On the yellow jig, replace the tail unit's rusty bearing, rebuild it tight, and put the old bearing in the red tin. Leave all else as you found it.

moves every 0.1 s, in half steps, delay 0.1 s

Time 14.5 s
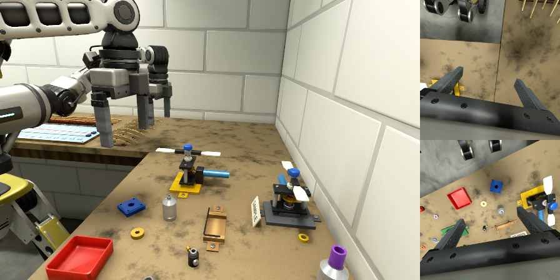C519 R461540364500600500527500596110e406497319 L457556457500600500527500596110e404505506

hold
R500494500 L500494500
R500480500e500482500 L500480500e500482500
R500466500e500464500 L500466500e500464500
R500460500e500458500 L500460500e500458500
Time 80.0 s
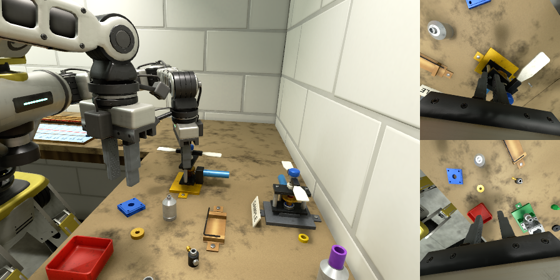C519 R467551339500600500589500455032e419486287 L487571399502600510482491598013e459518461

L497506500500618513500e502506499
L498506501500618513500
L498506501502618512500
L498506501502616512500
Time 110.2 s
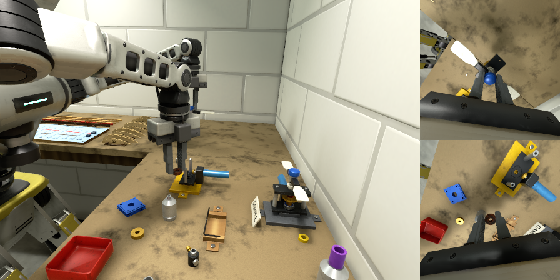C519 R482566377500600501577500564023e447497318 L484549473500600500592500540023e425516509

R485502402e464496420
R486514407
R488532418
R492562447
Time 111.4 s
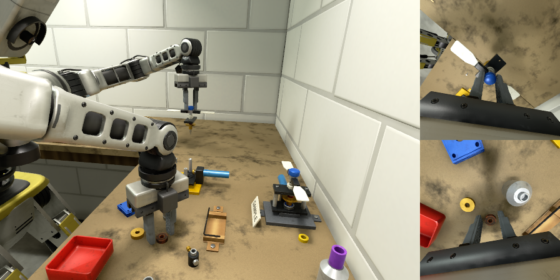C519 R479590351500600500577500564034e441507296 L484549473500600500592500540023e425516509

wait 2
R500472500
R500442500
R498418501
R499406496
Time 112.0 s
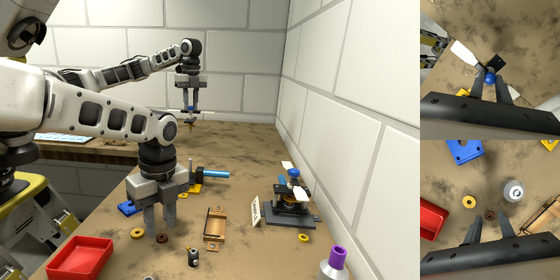C519 R479584351500600499577500564034e440505296 L484549473500600500592500540023e425516509

R500404479501504502500e469460485
R499416459501510502500
R500450429500518500500
R499480406500524500500
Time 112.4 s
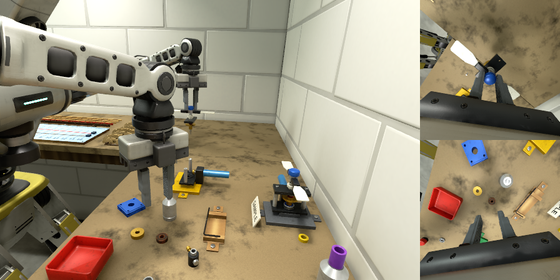C519 R479564346500600500579500561034e433497292 L484549473500600500592500540023e425516509

R498496396500526500500
R500500395500526500503e450514453
R500502395498526501500
R498500396497524500500
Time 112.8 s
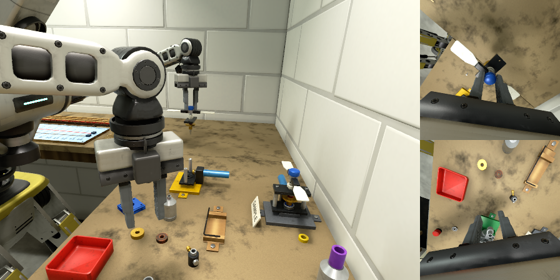C519 R479561324500600501589500545037e422500280 L484549473500600500592500540023e425516509

R500500395499524498500
R500500395500526500500
R498500396498526501500
R498500396498526501500
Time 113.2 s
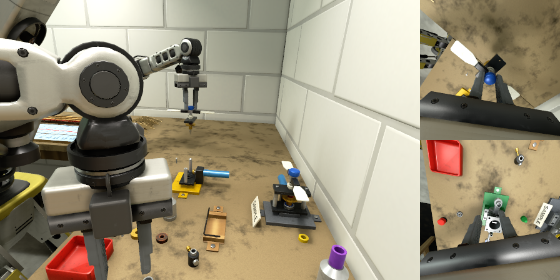C519 R479561301500600501596500527037e413505272 L484548473500600500592500540023e425516509

R498500396500526500500
R500502395499526498500
R500502395499524498500
R498506399498524501500
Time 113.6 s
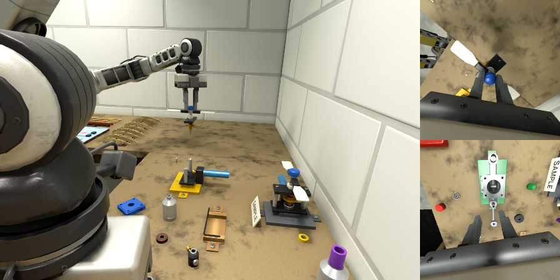C519 R479561278500600501600500507037e407510268 L484549473500600500592500540023e425516509

R500530413498522501500
R501556433499516498500
R500564463499508498500
R500554487
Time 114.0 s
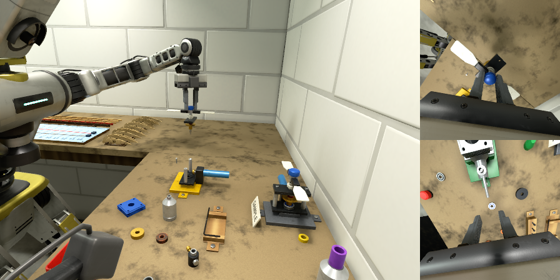C519 R479568258500600500600500491037e407513267 L484549473500600500592500540023e425516509

R500530497
R500510500
hold
hold
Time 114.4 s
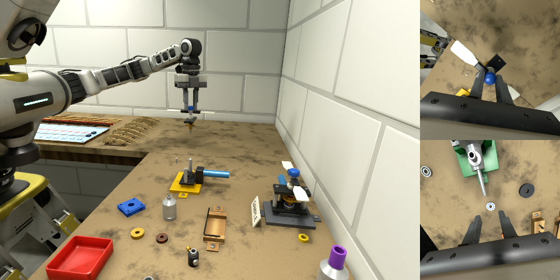C519 R479575257500600500600500490037e407516267 L484549473500600500592500540023e425516509

R502518506
R505540509
R505552509
R504552507
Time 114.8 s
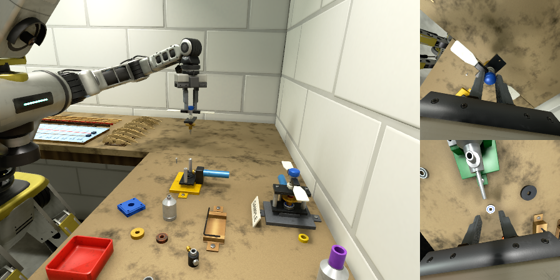C519 R479580258500600500600500490037e408517267 L484549473500600500592500540023e425516509

R501544504
R500530500
R500514500
R500504500
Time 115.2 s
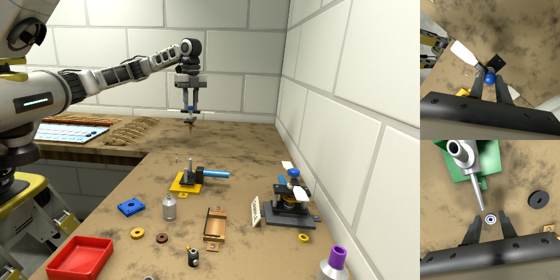C519 R480589259500600500600500490037e409520267 L484549473500600500592500540023e425516509

hold
R500500500500500500463
hold
hold
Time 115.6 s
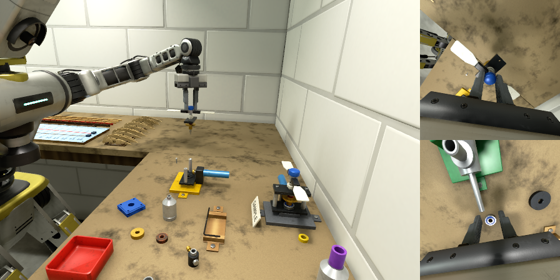C519 R480590259500600500600500490023e409520267 L484549473500600500592500540023e425516509

hold
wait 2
R500468500
R500436500
R500412500
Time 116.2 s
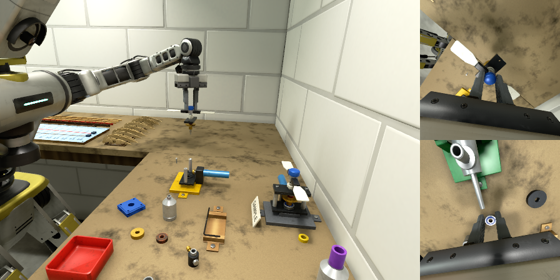C519 R480585259501600500600499490022e409519267 L484549473500600500592500540023e425516509

R500402503
R501404520500498500500
R502418546498494501500
R502450574500488503500
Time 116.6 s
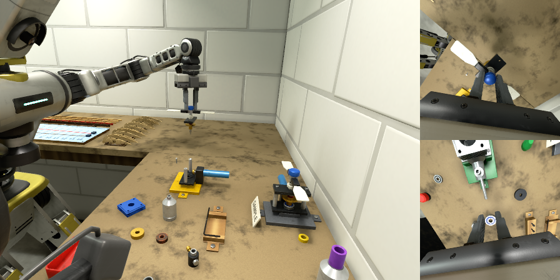C519 R480564262501600500600499491022e408514267 L484549473500600500592500540023e425516509

R506480597501484502500
R506496605500484500500e513484510
R507500607500484500500e519482513
R506500605503484500500e527484516
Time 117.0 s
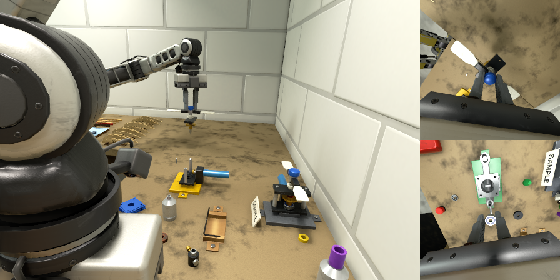C519 R481560283500600499600500503022e410510269 L484549473500600500592500540023e425516509

R506502605503484500500
R506500605502484499500
R504500607500484500500
R504500607500484500500
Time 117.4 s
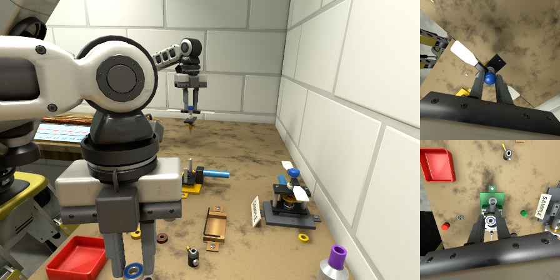C519 R482560307500600500599500515022e416507273 L484549473500600500592500540023e425516509

R506500605500484500500e546476542
R506500605503484500500e547476546
R506500605503484500500
R506500605500484500500
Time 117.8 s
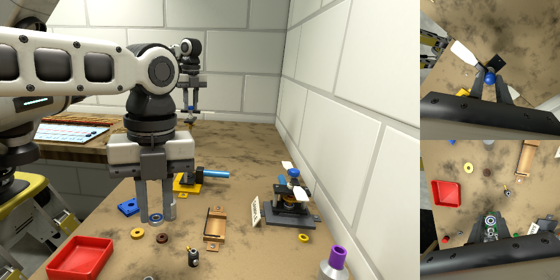C519 R483560331500600500596500528022e427502282 L484548473500600500592500540023e425516509

R507500604500484500500
R507500607502484499500
R506498605502484499500e542488572
R506498605500484500500e539486580
